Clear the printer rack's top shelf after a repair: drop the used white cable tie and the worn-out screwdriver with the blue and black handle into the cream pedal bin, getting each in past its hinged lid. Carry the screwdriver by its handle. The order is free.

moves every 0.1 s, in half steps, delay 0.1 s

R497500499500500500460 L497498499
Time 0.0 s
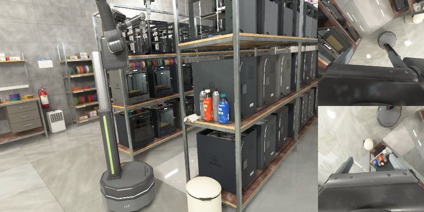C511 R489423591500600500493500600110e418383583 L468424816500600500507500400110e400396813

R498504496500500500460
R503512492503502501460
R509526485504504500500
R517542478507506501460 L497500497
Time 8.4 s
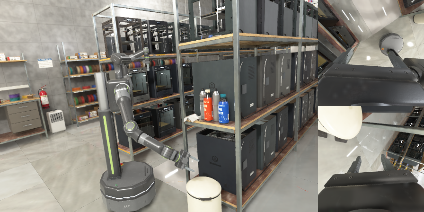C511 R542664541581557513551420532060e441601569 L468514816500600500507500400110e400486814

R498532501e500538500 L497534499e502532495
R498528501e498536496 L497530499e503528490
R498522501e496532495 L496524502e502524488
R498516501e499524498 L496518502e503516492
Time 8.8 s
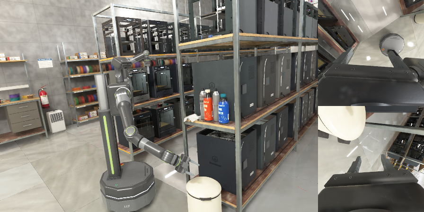C511 R542671541581557513551420532060e441609569 L468522816500600500507500400110e400493814

R498510501e503514501 L498512501e503510497
Re505506502
hold
R498500501
hold
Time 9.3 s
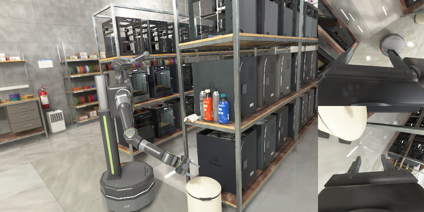C511 R542673541581557513551420532060e440612568 L468524816500600500507500400110e400496813

hold
hold
R498504501e503508501 L496506502e501506497
R498514501e503518501 L496516502e501516497
R500526500e503528501 L497528499e501526497
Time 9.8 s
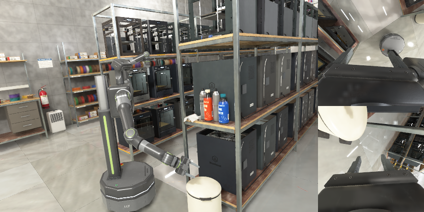C511 R542674541581557513551420532060e440613569 L468525816500600500507500400110e400497813

R500536500e505538502 L497538499e502536499
R498546501e509544505 L498546501e502546504
R498548501e509544505 L496548502e500548506
R501544502e508542503 L496546502e502544504
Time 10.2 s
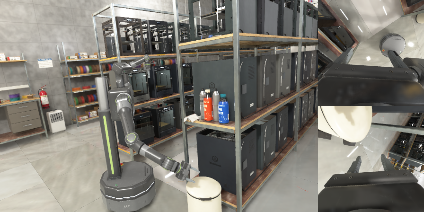C511 R542684541581557513551420532060e441621569 L468534816500600500506500400110e400505814

R500538500e505540502 L496542502e502540499
R498538501e503540501 L498540501e502538499
R497536499e502538499 L498538501e501536497
R498536501e503538501 L498538501e501536497
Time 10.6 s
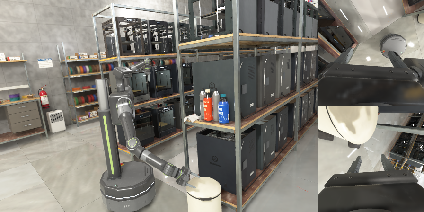C511 R542693541581557513551420532060e441630569 L468543816500600500507500400110e400515815

R500534500e502538499 L498536501e501534497
R500536500e503538501 L496538502e501536497
R500536500e502540499 L496538502e501538497
R498538501e503540501 L498540501e501538497
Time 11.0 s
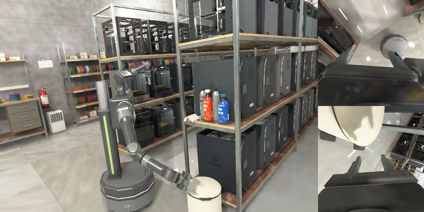C511 R542702541581557513551420532060e442638569 L468552816500600500507500400110e400523814

R498536501e502538499 L497538499e501536497
R498534501e502538499 L497536499e501536497
R500534500e502538499 L496536502e501534497
R500536500e502540499 L498536501e501536497
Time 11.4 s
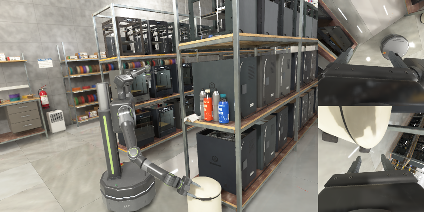C511 R542710541581557513551420532060e441647569 L468561816500600500507500400110e400532814

R498530501e498538496 L498532501e501530493
R498520501e493530494 L498522501e502520488
Re497516497 Le503510490
R498502501
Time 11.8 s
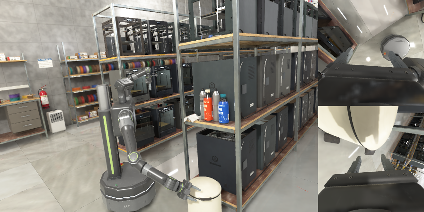C511 R542716541581557513551420532060e440655569 L468567816500600500507500400110e400539813

hold
hold
L498502501
hold
R503504501
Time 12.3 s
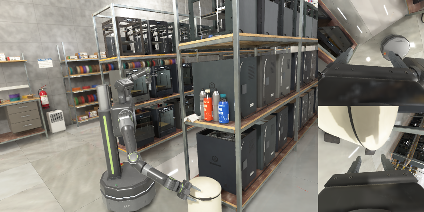C511 R542716541581557513551420532060e440655569 L468567816500600500507500400110e400539813

R506512500
R515522500
R522530502
R528530504
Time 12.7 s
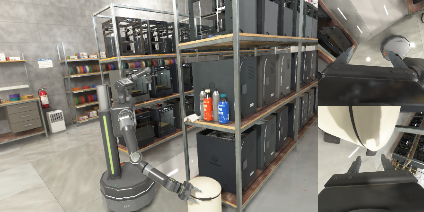C511 R543719541581557513551420532060e445656571 L468567816500600500507500400110e400539813

R531522507
R532508511500498500500
R528498510
R520490507
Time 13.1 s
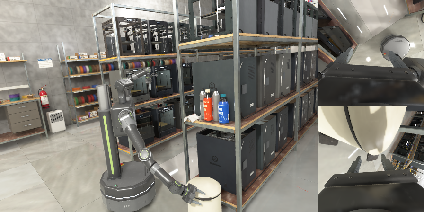C511 R550725542581557514551420532060e461654577 L468567816500600500507500400110e400539813

R511486506498498501500
R507478506496494500500
R501470508493492499500
R500454511488484496500
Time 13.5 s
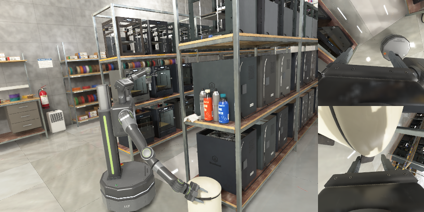C511 R554722543580558515550421535060e462653577 L468567816500600500507500400110e400539813

R496440517483476494500
R496432521480474493500
R495432526481474495500
R494432528481474495500
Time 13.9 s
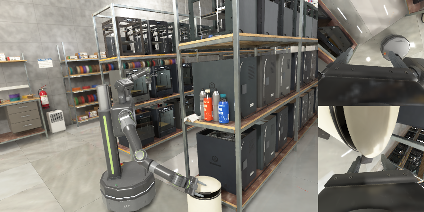C511 R553710546579557520541425552060e450653571 L468567816500600500507500400110e400539813

R495434530483474494500
R496434534484476493500
R495434536486478493500
R497438540487478495500
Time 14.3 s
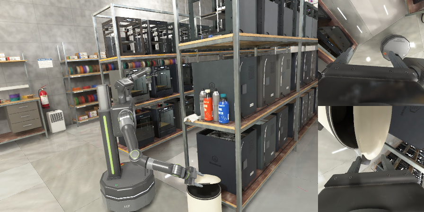C511 R552696553577558527527432568060e443649564 L468567816500600500507500400110e400539813

R498442542488480496500
R499442546490482496500
R498446548490482497500
R499450550490482502500
